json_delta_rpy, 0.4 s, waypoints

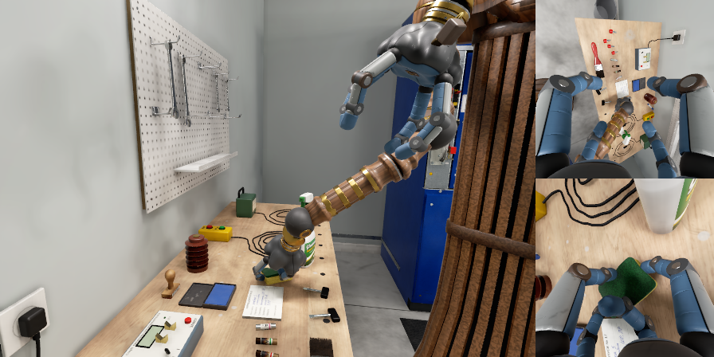R 628 -419 19, -15 -53 -83, 21 80 -55, 0, tips 0 -33 179, 51 0 180, 0 -26 113, -48 0 179. L 734 -26 501, 30 -35 -89, 95 -1 33, 111, tips 0 65 179, 65 0 179, 0 -65 179, -65 0 178. Camera 1174 263 519, -58 -79 -20, -80 59 1

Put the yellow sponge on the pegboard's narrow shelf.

{"right": {"position": {"x": 18.1, "y": -20.1, "z": 40.8}, "rotation": {"roll": 0.2, "pitch": -0.3, "yaw": 0.2}, "thumb": {"thumb_x": 0.0, "thumb_y": 0.5, "thumb_z": -0.1}, "index": {"index_x": -4.1, "index_y": 0.2, "index_z": -0.8}, "middle": {"middle_x": 0.0, "middle_y": 0.2, "middle_z": 0.1}, "ring": {"ring_x": 1.9, "ring_y": -0.1, "ring_z": -0.3}}, "left": {"position": {"x": 0.4, "y": -1.2, "z": -0.3}, "rotation": {"roll": 0.1, "pitch": 0.0, "yaw": 0.0}, "thumb": {"thumb_x": 0.0, "thumb_y": -0.3, "thumb_z": 0.0}, "index": {"index_x": 0.1, "index_y": 0.0, "index_z": -0.1}, "middle": {"middle_x": 0.0, "middle_y": 0.0, "middle_z": -0.1}, "ring": {"ring_x": -0.5, "ring_y": 0.0, "ring_z": -0.1}}}
